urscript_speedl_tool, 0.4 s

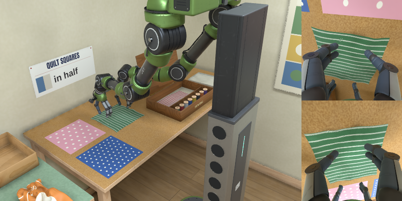R -202 906 1638, 11 99 -9, 75 -15 -64, 65, tips 0 -42 146, 12 38 147, -12 42 147. L -317 906 1531, 11 99 -9, -75 15 64, 64, tips 0 40 145, 12 -40 147, -12 -40 147. Base. Camera 965, -2 48 88, 100 4 0

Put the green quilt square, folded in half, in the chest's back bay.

speedl(in_tool([0.003, 0.003, -0.004, 0.07, 0.01, 0.00]), a=5) # right
rq_move(167) # right
set_thumb([0.000, 0.022, 0.000]) # right
set_index([0.000, -0.012, 0.000]) # right
set_middle([0.000, -0.019, 0.000]) # right
speedl(in_tool([-0.002, -0.010, -0.003, -0.07, -0.01, 0.00]), a=5) # left
rq_move(166) # left
set_thumb([0.000, -0.011, 0.000]) # left
set_index([0.000, 0.013, 0.000]) # left
set_middle([0.000, 0.010, 0.000]) # left
set_base([0.000, 0.000, 0.000])
